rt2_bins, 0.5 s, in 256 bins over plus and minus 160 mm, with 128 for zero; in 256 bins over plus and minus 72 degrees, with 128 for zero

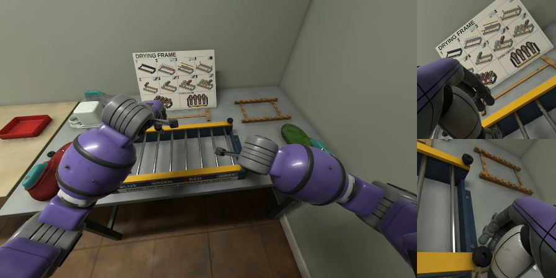R 416 -174 95, 0 1 -100, 86 -51 -1, 32, tips 15 23 124, 24 71 126, 6 71 125, -10 40 65. L 544 100 194, 25 0 -97, -97 0 -25, 32, tips 15 -23 124, 24 -70 125, 6 -71 125, -10 -41 66. Base. Head -7 49. Camera 148 -10 551, 66 -9 -75, -13 -99 0

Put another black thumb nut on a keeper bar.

0 164 143 184 128 128 128 168 128 128 128 128 128 128 128 128 128 128 128 128 128 128 128 128 128 128 168 128 128 128 128 128 128 128 128 128 128 128 128 128 128 128 128 128
